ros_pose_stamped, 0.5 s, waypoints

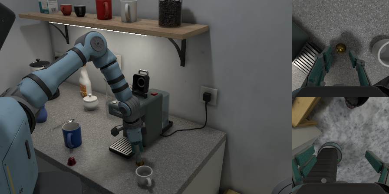R 553 -212 149, 0 0 -100, 0 -100 0, 120. L 383 404 54, 13 12 -98, -4 -99 -12, 47. Camera 274 -481 698, 14 90 -41, 99 -16 -1
right_pose: {position: {x: 0.5526, y: -0.2123, z: 0.1493}, orientation: {x: -1.000, y: 0.000, z: 0.000, w: 0.000}}
right_gripper: {position: 0.1199}
left_pose: {position: {x: 0.3825, y: 0.4039, z: 0.0543}, orientation: {x: -0.996, y: 0.023, z: -0.065, w: 0.060}}
left_gripper: {position: 0.0466}

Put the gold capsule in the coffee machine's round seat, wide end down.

right_pose: {position: {x: 0.5524, y: -0.2121, z: 0.1492}, orientation: {x: -1.000, y: 0.000, z: 0.000, w: 0.000}}
right_gripper: {position: 0.1200}
left_pose: {position: {x: 0.3870, y: 0.4072, z: 0.0308}, orientation: {x: -0.996, y: 0.023, z: -0.068, w: 0.061}}
